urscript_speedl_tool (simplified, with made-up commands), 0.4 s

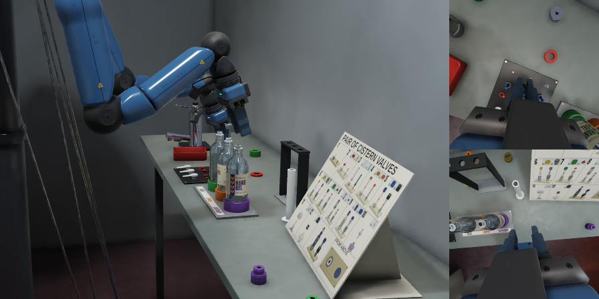R 50 291 1498, 32 94 11, 32 0 -95, 32. L 6 448 2062, 31 94 17, 45 1 -89, 9. Base. Camera 1383, 0 23 97, 100 -2 0

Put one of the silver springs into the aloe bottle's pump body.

right: speedl(in_tool([0.000, 0.000, 0.000, 0.00, 0.00, 0.00]), a=5)
right: rq_move(167)
left: speedl(in_tool([-0.042, 0.161, -0.148, -0.05, 0.00, 0.15]), a=5)
left: rq_move(254)
set_base([0.000, 0.000, 0.000])
